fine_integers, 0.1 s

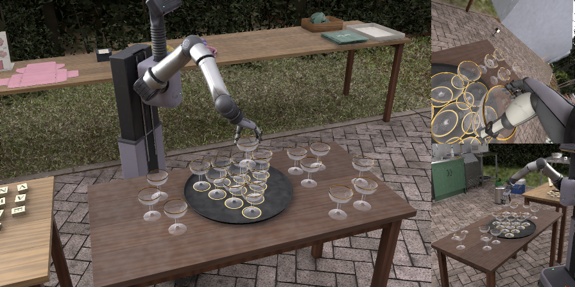R 543 -203 253, -1 0 -100, 80 60 -1, 80, tips 12 -10 103, 18 81 105, 4 85 105, -11 82 102. Base. Camera 1033 -1608 1055, -36 80 -48, 92 40 -3
54250,-20292,25279,-13938,-28091,62,8043,1155,-1020,10318,1785,8103,10524,381,8462,10538,-1103,8218,10220,0,0,0

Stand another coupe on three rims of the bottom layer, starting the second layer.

55736,-19071,25373,-13895,-28178,1,6576,1255,2280,10618,1678,6516,10640,354,7361,10542,-1003,7668,10274,-4,3,-1
